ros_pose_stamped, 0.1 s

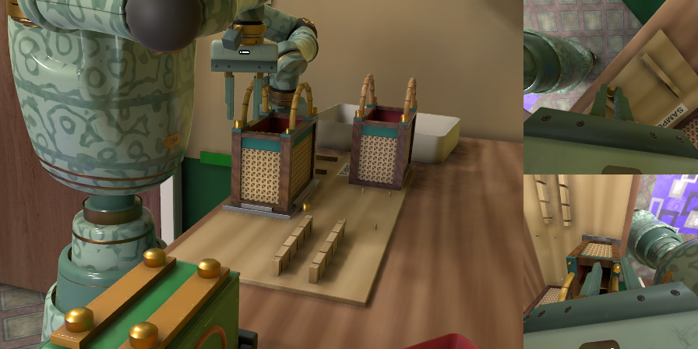R 339 -68 194, -1 1 -100, -92 -40 0, 34. L 290 239 48, -12 18 -98, 84 54 0, 15. Base. Camera 753 -988 406, -36 88 -31, 92 39 3
right_pose: {position: {x: 0.3386, y: -0.0677, z: 0.1940}, orientation: {x: -0.836, y: 0.548, z: 0.006, w: 0.003}}
right_gripper: {position: 0.0336}
left_pose: {position: {x: 0.2896, y: 0.2389, z: 0.0480}, orientation: {x: -0.475, y: -0.873, z: -0.050, w: 0.096}}
left_gripper: {position: 0.0146}
base: {forward: 0.0000, left: 0.0000, turn_left: 0.000}

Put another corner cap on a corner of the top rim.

right_pose: {position: {x: 0.3716, y: -0.0928, z: 0.1983}, orientation: {x: -0.892, y: 0.450, z: 0.031, w: 0.013}}
left_pose: {position: {x: 0.2912, y: 0.2274, z: 0.0812}, orientation: {x: -0.497, y: -0.858, z: -0.044, w: 0.125}}
left_gripper: {position: 0.0000}
base: {forward: 0.0000, left: 0.0001, turn_left: 0.000}
